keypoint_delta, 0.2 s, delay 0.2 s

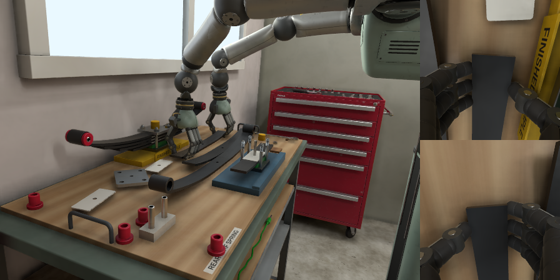R 60 312 1309, 8 99 9, 92 -3 -40, 39, tips 0 -30 144, 23 26 147, 0 26 146, -23 27 146. L -80 312 988, -3 100 -6, -91 0 41, 39, tips 0 30 144, 23 -27 146, 0 -27 146, -23 -27 146. Base. Camera 343, 1 26 97, 100 -5 0

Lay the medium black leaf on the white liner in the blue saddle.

R506447491513498496486500508t500525491i500485496m500487497r500485496 L506446492513500495486500507t500475491i500514496m500514496r500514496 B500500500
